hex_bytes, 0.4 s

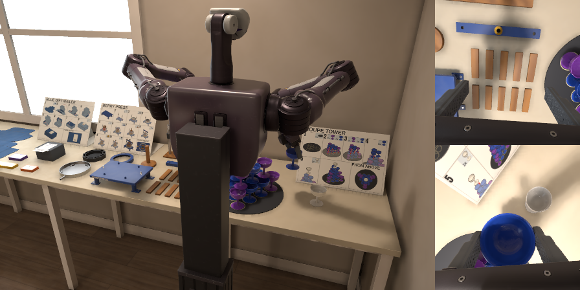R 349 637 1340, 38 91 15, 35 0 -94, 72. L -167 612 1560, 0 100 0, 94 0 -33, 110. Base. Camera 877, 0 41 91, 100 1 0

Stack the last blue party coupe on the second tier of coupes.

56A5075718008008006DB8007FC801800800800000800800800
